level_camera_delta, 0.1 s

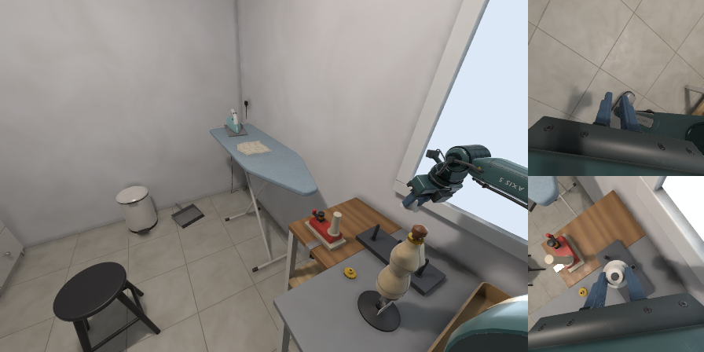R 464 408 522, -3 92 39, 100 -1 10, 31. L -344 963 -177, -6 98 21, 66 -12 75, 15. Base. Camera 1450, 0 51 86, 100 0 0

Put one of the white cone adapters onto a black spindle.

R501499499500500500495 L500500500500500500500 B530503520
